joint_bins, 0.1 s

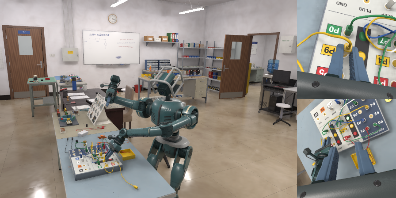R joints 113 68 -61 113 -80 114 92, 385 -327 401, 44 0 -90, -65 -69 -32, 30. L joints 88 -4 -103 71 -124 53 -118, 567 -157 89, 57 -31 -76, -48 -87 0, 12. Torso joints 352. Base. Camera 1547 877 846, -80 -56 -23, -58 81 2

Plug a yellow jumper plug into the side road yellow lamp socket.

128 128 128 128 128 128 128 69 128 128 128 128 128 128 128 0 128 128 128 128
